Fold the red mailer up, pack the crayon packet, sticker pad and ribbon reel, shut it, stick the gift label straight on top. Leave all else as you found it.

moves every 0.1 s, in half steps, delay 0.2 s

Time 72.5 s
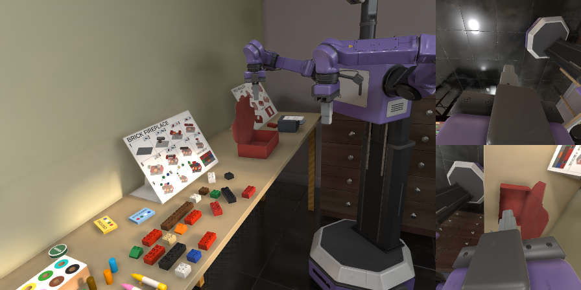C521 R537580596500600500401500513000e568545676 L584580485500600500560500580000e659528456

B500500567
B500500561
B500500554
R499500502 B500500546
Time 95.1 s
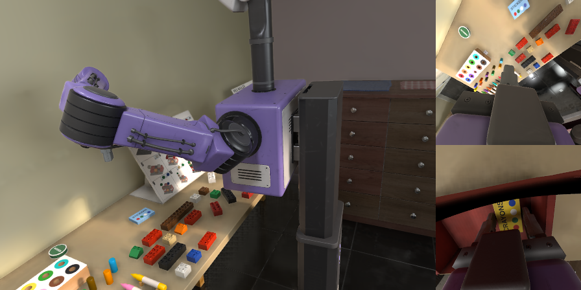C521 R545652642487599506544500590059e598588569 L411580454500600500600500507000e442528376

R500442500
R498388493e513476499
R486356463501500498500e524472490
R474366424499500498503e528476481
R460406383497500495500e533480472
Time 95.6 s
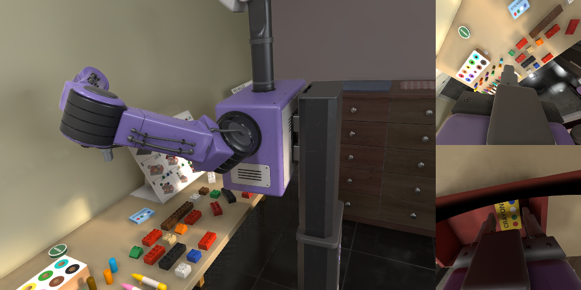C521 R545646642487599506544500590059e599586569 L411579454500600500600500507000e442528376

R447444354496500493506e534482468
R438474337494500490500e530478473
R432486329494500490504e521476485
R426492328493500490500e507470504
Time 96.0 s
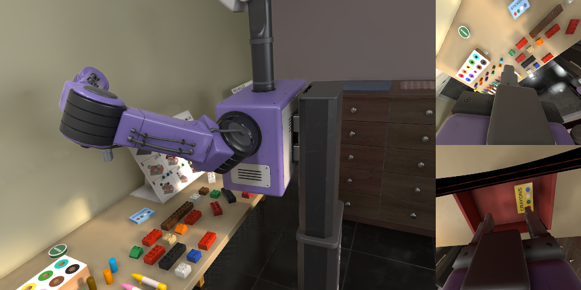C521 R539628627489599506544499590069e604583565 L411580454500600500600500507000e442528376

R421494330493500490500e490462526
R411494336493498490500e463456556
R400496345493494490500
R381496361493486494500
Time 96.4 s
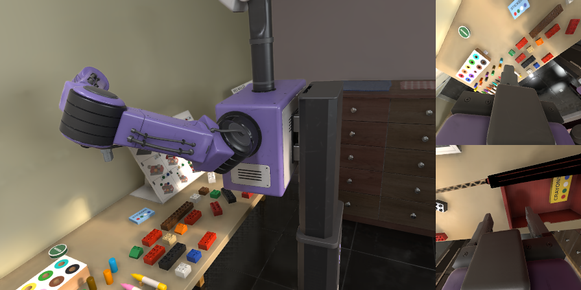C521 R527626600495600504544499590073e606579564 L411579454500600500600500507000e442528376

R365498375496478499500
R353500386499472502500
R350500391501468504500
R353502386500462506500
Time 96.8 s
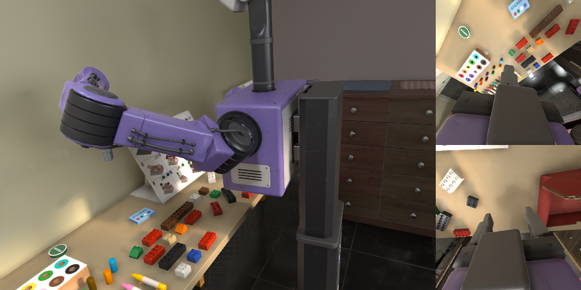C521 R509626578499600501539499592073e593570579 L411579454500600500600500507000e442528376

R360502378500458508500
R368504365498454508500
R374504359498454508500e298450495 L494506498500498500500
R379504354498454508500e306466474 L457538496504482501500
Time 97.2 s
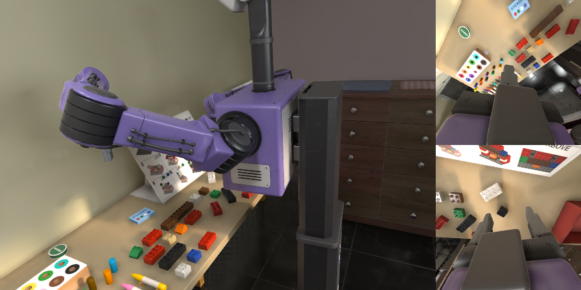C521 R485626560497600502520499598073e563558593 L411580454500600500600500507000e442528376

R380506352498452508500e312478453 L415576491506464502514
R380506350498450508500e322492438 L383608488507450504500
R379508347498446508500e334504424 L367622485507444504528
R381508348496442507500e350516414 L363626484509440507500
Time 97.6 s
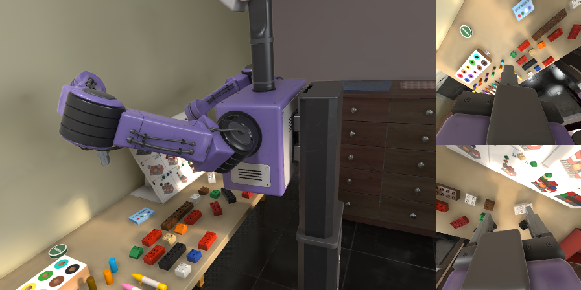C521 R465626539494600500495499600073e531550591 L406584453500600501599500515000e441530376

R383508349496440507500e360524400 L363626484509440507513
R385508349496438507500e375532392 L363626484508440508500
R384510351496438507500e389540386 L361626484508440508514
R377516368496438507500e401552379 L365626485510436509500
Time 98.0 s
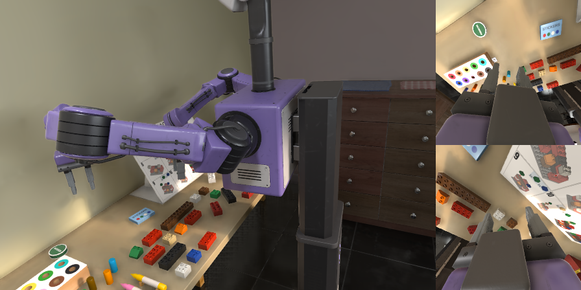C521 R446628515491600497465500594073e505552578 L385604452497600505589500545041e435537381

R372526393496440505500e419558382 L373622485510436509517
R384544434497448503500 L399616490509452507500
R403558469497458503500 L427610492505472505500
R434564490497474503500 L455594496
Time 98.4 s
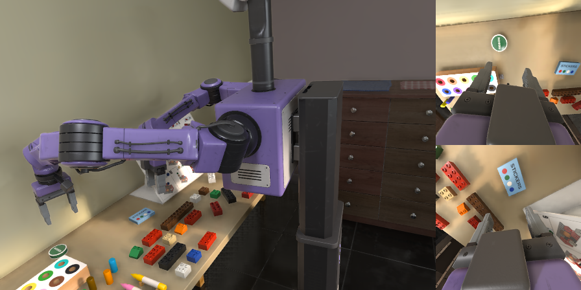C521 R426630494491599492436500577073e487559559 L363624449492599508569500573072e428546391

R463562500 L477576500
R485544502e496532484 L492548500
L498524501
hold
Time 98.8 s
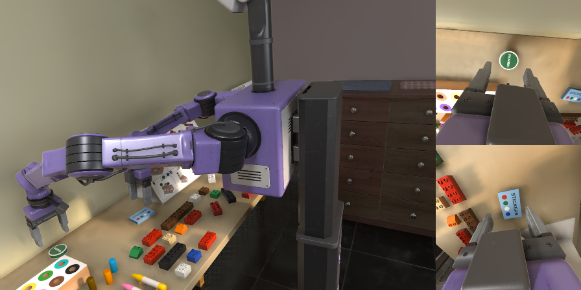C521 R414640490492599489423501564073e482568548 L354640448490599508559500580072e425555399

hold
R500502500
hold
hold
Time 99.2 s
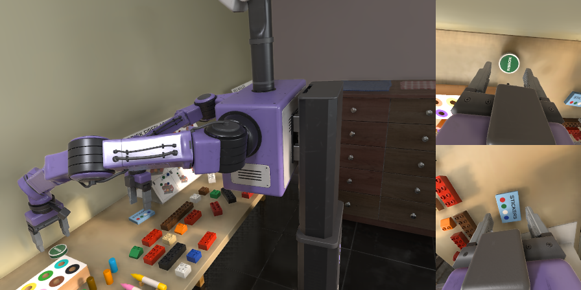C521 R413643491491599489423500563073e482570548 L354643449489599508559500581072e424557401

hold
R498526499 L501526502
R498550499 L501550504
R498562499 L501564504
R496556499 L501558504
R498536499e501524490 L500536500
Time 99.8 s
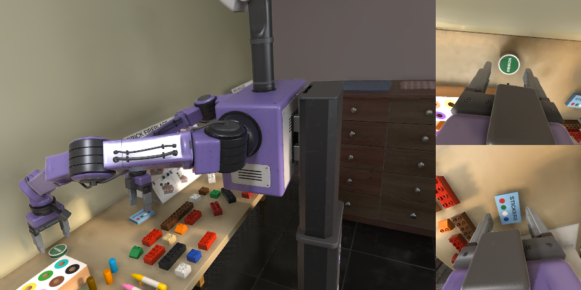C521 R413646491491599489423500563073e482571547 L354646449489599508559500581072e424558402

R500518500 L502518501e499516502
hold
R502500501500500500497 L502500501500500500497
hold
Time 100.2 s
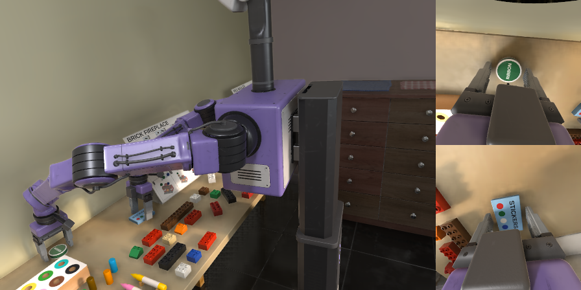C521 R412653490491599489423500563073e482575545 L354653449489599508559500581072e424562404

R500500500500500500497 L500498500500500500497
hold
R500500500500500500497 L500500500500500500497
hold
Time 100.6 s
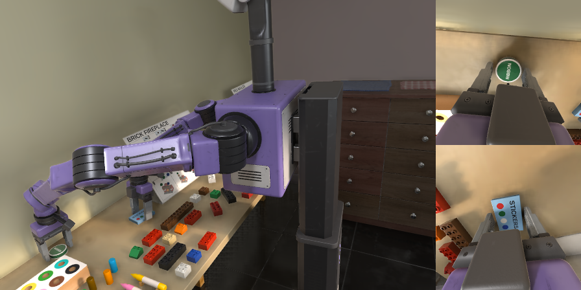C521 R413653490491599489423500563067e482576545 L354653449489599508559500581066e424563404

R500500500500500500497 L500500500500500500497
hold
R502500501500500500497 L500500500500500500497
hold
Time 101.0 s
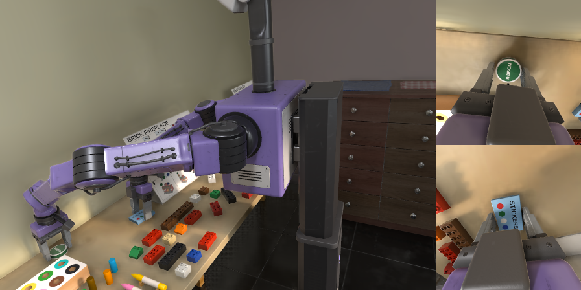C521 R413653490491599489423500563061e482576545 L354653449489599508559500581060e424563404

R500500500500500500497 L500500500500500500497
hold
R500500500500500500497 L502500501500500500497
hold
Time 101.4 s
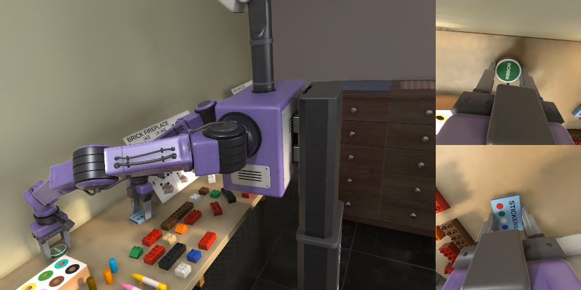C521 R413653490491599489423500563055e482576545 L354653449489599509559500581054e424563404

hold
L500500500
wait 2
R503442505 L502446501
R507386512e503436534 L508392500
R523346536502504501500e516412563 L526350503498506499500e515414446
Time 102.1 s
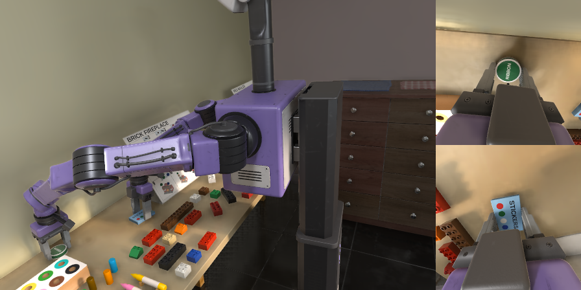C521 R413653490491599489423500563055e482576545 L354653449489599509559500581053e424563404

R544342558502506499500 L553342504496516499500
R564360589503510497500e549416599 L581352506495532496500
R577378611504514493500e569422609 L601362510493548496500
R587394626504514493500e582432608 L618374510491556493500
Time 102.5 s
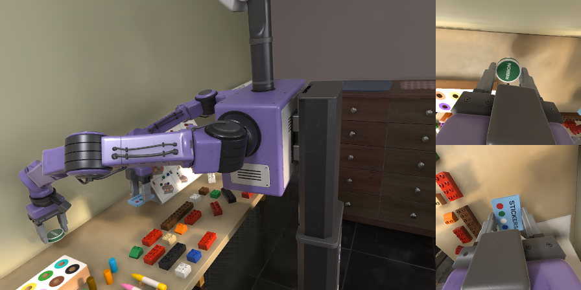C521 R415634495491599490423499564055e484564553 L357634449489599508562500579053e426552397

R592398632506516493500e595434604 L625378512491558493500
R594400632506516493500e606440596 L630380512491558493500
R594402632506516493500e610444583 L630380512491558493500
R594402632505514491500e618450575 L628384511491556493500
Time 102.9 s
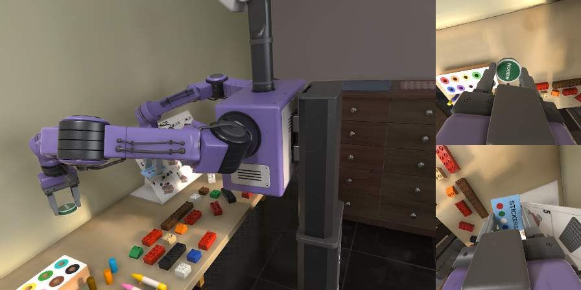C521 R428615513493599493428500570055e497553571 L374613451493600507580502559053e432541385

R592404632505514491500e619456563 L624388510491554495500
R592404632505514491500e620464553 L612398509491550495500
R591406627506516493500e617470541 L600410507491544495500
R583414617506514493500e607478532 L579428506493534494500
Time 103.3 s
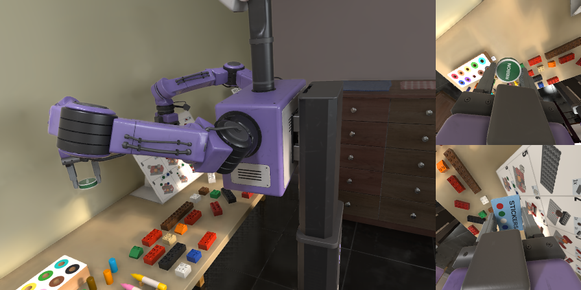C521 R443600534495600496435500576055e515544583 L394594453497600504595502532053e438534378

R573424604504512493500 L561446505495526495500
R559438585504510495500 L536466504497518497500
R544452564 L518484501
R528470541503506497500
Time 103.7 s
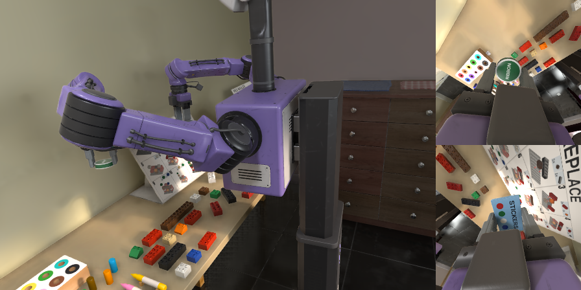C521 R457586553498600499441500580055e533540589 L408582454499600501599501512053e441529376

hold
hold
hold
hold
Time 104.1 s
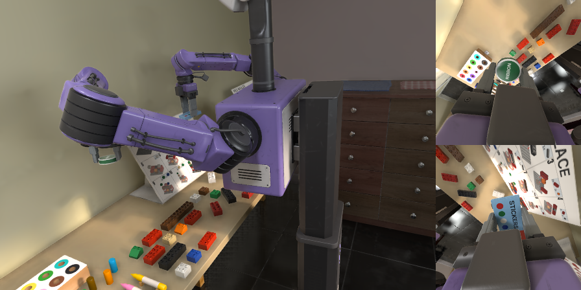C521 R462580562499600500444500583055e540539590 L410580454500600500600500507053e442528376

hold
B500500502
B500500508
B500500517
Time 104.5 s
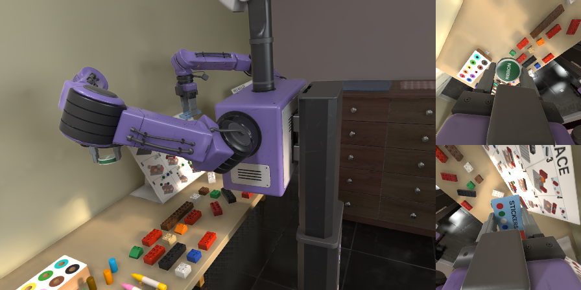C521 R462579562500600500444500583055e540539590 L410580454500600500600500507053e442528376

B500500526
R499498498500498500500 B500500534
B500500542
L501498498 B500500550
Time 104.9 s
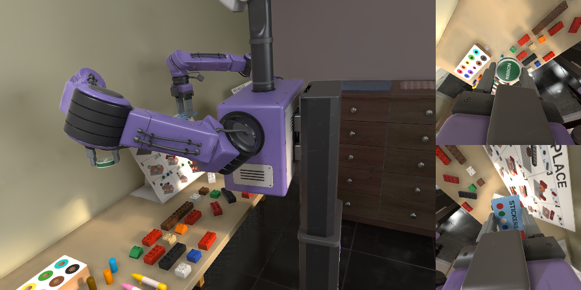C521 R457579558500600500439500579055e534539590 L411580447500600500599500513053e446528372

R499500498 B500500557
L501500496500498500500 B500500563
B500500568
B500500573
